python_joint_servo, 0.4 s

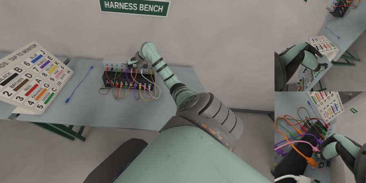R joints 25 47 9 98 90 -102 -2, 509 -392 150, 14 -16 -98, 78 63 1, 0, tips 15 30 104, 14 48 105, 5 38 53. L joints 68 89 -38 104 121 -82 10, 495 335 351, 18 17 -97, -72 70 -1, 15, tips 13 -20 104, 13 -59 105, 5 -36 62. Torso joints 296. Base. Head -41 48. Camera 86 -47 570, 45 -45 -77, -66 -75 5
right.servo_j([0.440, 0.816, 0.161, 1.711, 1.576, -1.774, -0.027])
right.gripper.move(0.000)
right.move_thumb(0.015, 0.030, 0.104)
right.move_index(0.014, 0.048, 0.105)
right.move_middle(0.005, 0.038, 0.053)
left.servo_j([1.186, 1.550, -0.671, 1.817, 2.104, -1.430, 0.183])
left.gripper.move(0.015)
left.move_thumb(0.013, -0.020, 0.104)
left.move_index(0.013, -0.059, 0.105)
left.move_middle(0.005, -0.036, 0.062)
torso.move(0.296)
base.move(0.000, 0.000, 0.000)
head.move(-0.722, 0.836)

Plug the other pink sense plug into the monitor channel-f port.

right.servo_j([0.444, 0.815, 0.160, 1.700, 1.567, -1.770, -0.034])
right.move_thumb(0.016, 0.047, 0.097)
right.move_index(0.017, 0.032, 0.098)
left.servo_j([1.195, 1.540, -0.675, 1.814, 2.099, -1.438, 0.192])
left.move_thumb(0.013, -0.019, 0.105)
left.move_index(0.013, -0.058, 0.105)
left.move_middle(0.005, -0.037, 0.062)
